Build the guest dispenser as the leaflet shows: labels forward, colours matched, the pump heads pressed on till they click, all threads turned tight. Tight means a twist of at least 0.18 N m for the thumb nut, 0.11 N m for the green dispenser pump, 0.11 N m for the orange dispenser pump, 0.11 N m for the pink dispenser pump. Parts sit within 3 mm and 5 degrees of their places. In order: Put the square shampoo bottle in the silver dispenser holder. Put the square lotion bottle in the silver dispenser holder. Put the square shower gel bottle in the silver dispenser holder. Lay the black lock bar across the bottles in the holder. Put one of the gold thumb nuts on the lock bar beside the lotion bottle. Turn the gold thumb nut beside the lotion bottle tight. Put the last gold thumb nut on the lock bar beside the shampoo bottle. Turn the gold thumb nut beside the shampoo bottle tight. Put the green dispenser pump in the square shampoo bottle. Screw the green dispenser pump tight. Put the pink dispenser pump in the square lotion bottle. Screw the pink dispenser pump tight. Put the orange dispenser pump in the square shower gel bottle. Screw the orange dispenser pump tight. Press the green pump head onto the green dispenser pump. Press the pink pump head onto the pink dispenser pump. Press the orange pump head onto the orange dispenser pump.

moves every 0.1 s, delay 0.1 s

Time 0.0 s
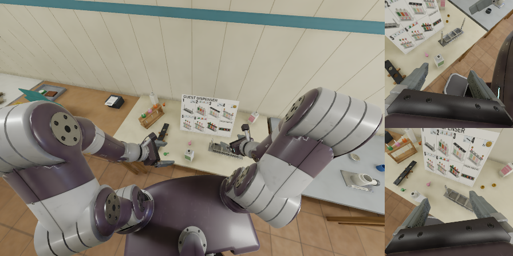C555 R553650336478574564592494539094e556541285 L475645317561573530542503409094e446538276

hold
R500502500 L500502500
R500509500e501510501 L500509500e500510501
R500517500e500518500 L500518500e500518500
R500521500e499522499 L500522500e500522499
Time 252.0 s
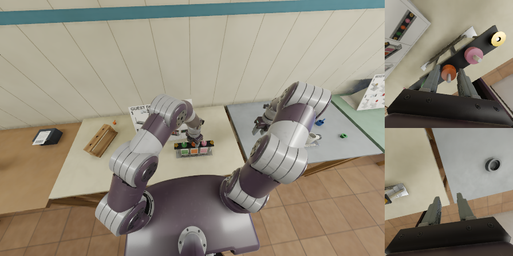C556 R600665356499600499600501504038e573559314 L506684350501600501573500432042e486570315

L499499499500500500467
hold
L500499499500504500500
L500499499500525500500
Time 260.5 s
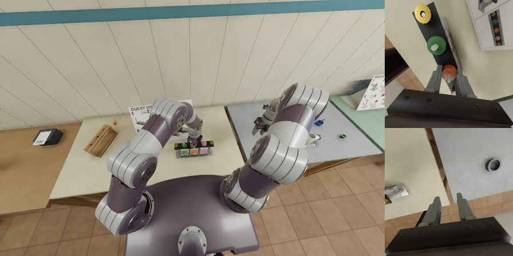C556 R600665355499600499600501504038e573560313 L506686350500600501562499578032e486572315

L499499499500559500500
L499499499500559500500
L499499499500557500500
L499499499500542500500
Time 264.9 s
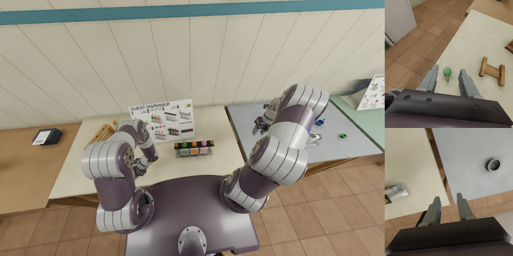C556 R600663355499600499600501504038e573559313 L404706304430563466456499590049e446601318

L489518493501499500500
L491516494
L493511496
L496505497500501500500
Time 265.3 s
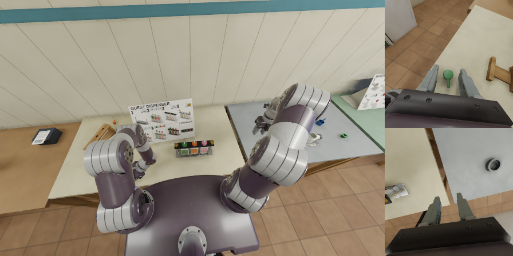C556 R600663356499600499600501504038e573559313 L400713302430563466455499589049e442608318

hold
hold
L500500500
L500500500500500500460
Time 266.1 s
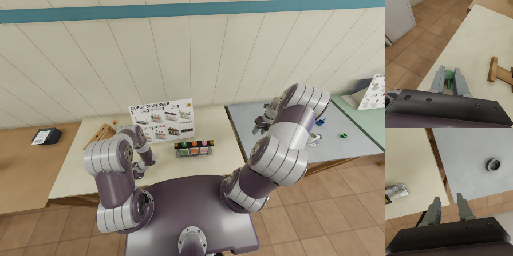C556 R600663356499600499600501504038e573559313 L400713302430563467456498590022e442608318

L500493499
L500486499
L499483499
L499483499
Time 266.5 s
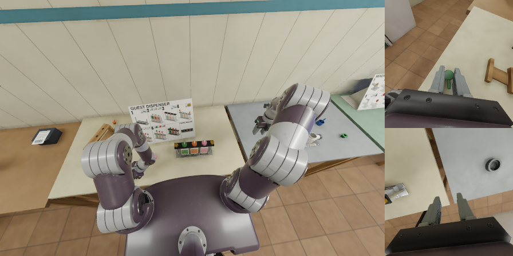C556 R600663356499600499600501504038e573559313 L400708302430563467456498590022e442603317

L499489499
hold
hold
hold
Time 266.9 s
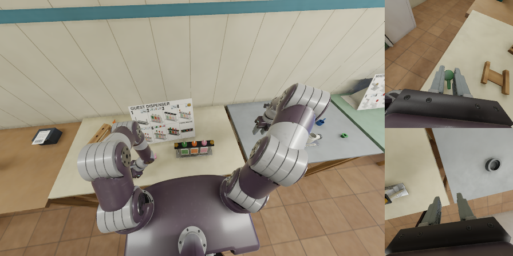C556 R600663356499600499600501504038e573559313 L400706302430563466456499590022e442601317

L509495505500507500500
L520489512500516500500
L531484518500524500500
L538481523500529500500
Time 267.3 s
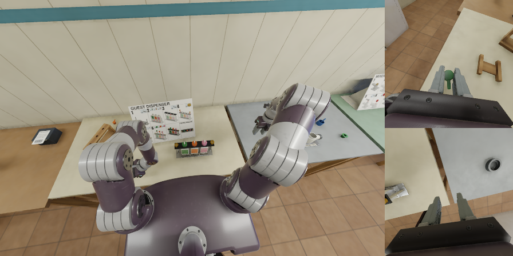C556 R600663356499600499600501504038e573559312 L406703306426563478470499595022e448599316

L542479527500531500500
L543479527500532500500
L544480528500533500500
L545480528500533500500
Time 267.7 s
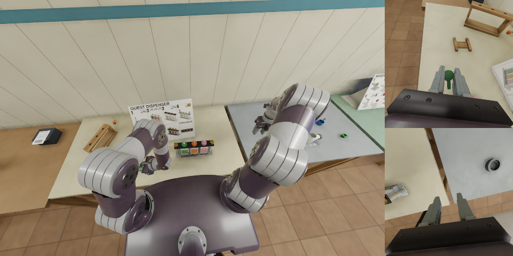C556 R600663356499600499600501504038e573559313 L427693319424562518522499598022e471588307

L546479528500533499500
L547479527499533499500
L548480527500533500500
L549480527500533500500
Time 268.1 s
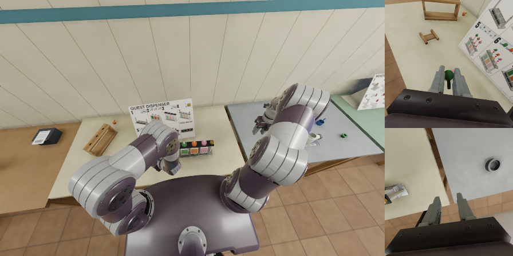C556 R600663356499600499600501504038e573559313 L444685329438563547560499580022e479581300

L550479526500533500500
L550479525500533499500
L551479525501533499500
L551479524501533499500
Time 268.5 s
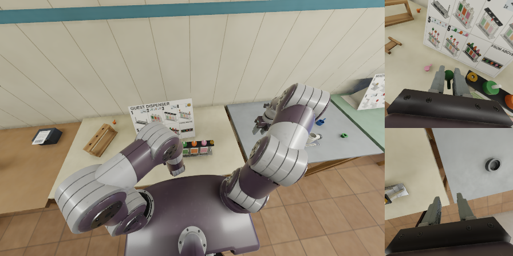C556 R600663356499600499600501504038e573559313 L466677340466562570590499544022e481573293

L551479523500533499500
L548481520500531499500
L536491514500524499500
L523501509500516500500
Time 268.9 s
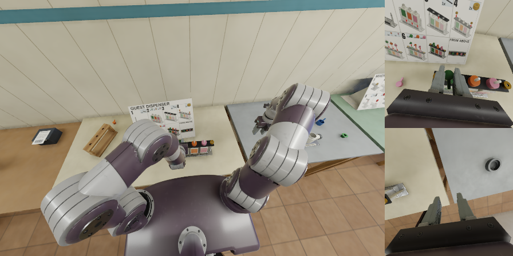C556 R600663356499600499600501504038e573559313 L488669350502562578600500498022e476567290

L510503504
L503501500500503499500
hold
L499499499
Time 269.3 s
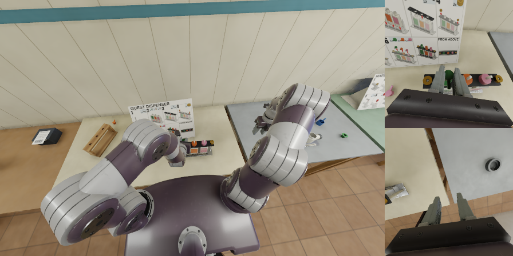C556 R600663356499600499600501504038e573559313 L491670351508562578600499491022e476568290

hold
L499500500
L500501500
L500503499
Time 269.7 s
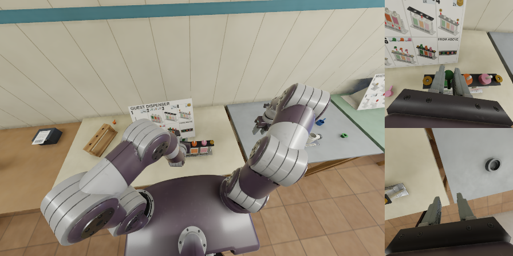C556 R600663356499600499600501504038e573559313 L491670351508562578600499491022e476568291

L499504499
L499505499
Re500499500 L499505499e500507499
L499504498
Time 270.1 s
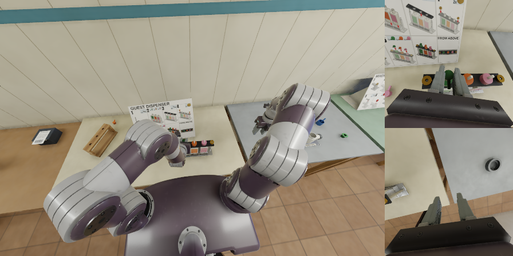C556 R600663356499600499600501504038e573559313 L491672352508562578600499491022e476570291

hold
hold
hold
L499504499
L499506499
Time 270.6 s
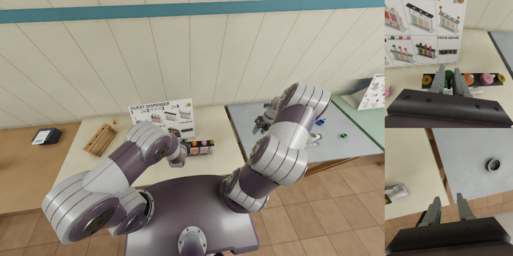C556 R600663356499600499600501504038e573559313 L491672352508562578600499491022e476570291

L499508498
Re500499500 L499509498e500508500
L499509499e500507500
L499505499e500504501
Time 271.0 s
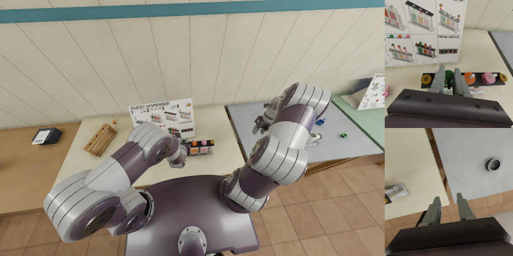C555 R600663356499600499600501504038e573558313 L491674352507561579600499491022e476572291

Le501503502
hold
L499504499
L499501499
L499498499
L499497499
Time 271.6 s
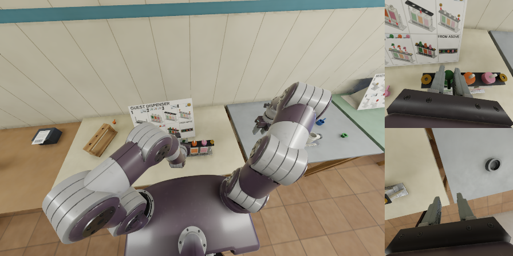C556 R600663356499600499600501504038e573558313 L491674351508562578600499491022e476571291

hold
hold
L499499499
L499501499501500500516
L499502498
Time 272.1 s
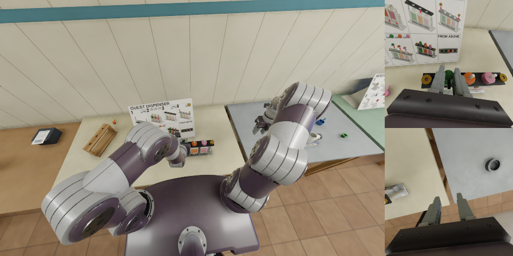C556 R600663356499600499600501504038e573558313 L491674352508562578600499491022e476571291

hold
hold
L499498498
L499489492
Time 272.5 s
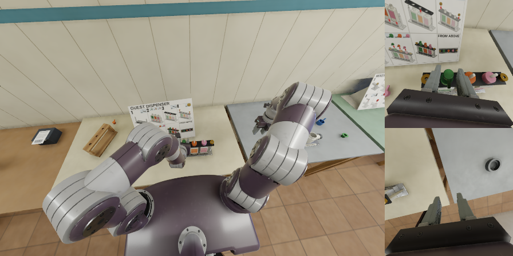C556 R600663356499600499600501504038e573558313 L491674351507562578600499491038e476572291

L496481486500498500503
L487481486498488501500
L477486490496475500504
L472493494495467499500
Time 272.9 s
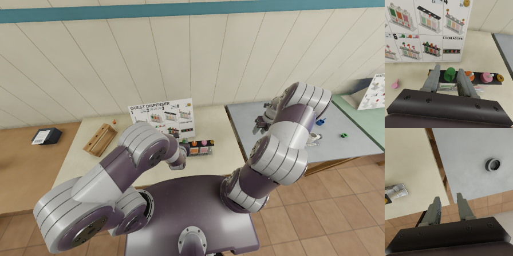C555 R600663356499600499600501504038e573558313 L486667347494564577600499509045e477564287

L470498497495463499500
L470500498495462499500
L470501497495461498504
L471501496496462497500
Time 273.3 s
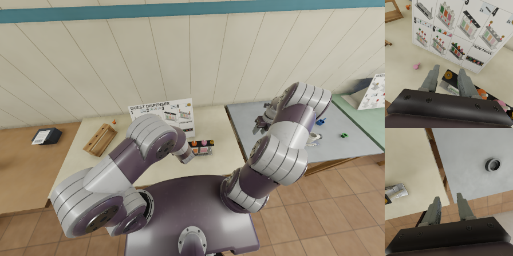C556 R600663356499600499600501504038e573558313 L473667346459570558581499558049e481562292

L472501495496462497500
L473501495497462496500
L474501495497461496500
L475501495498462495500
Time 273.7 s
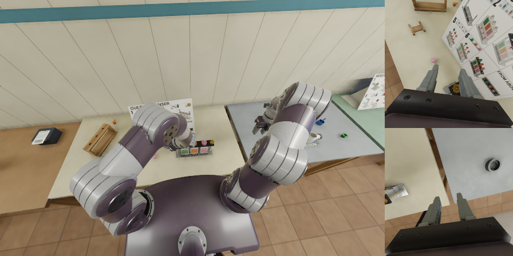C556 R600663356499600499600501504038e573558313 L462668344440576526538499593049e480563302

L476502495499462495500
L476506495500463495500
L477511496500463495500
L479517496501463495500
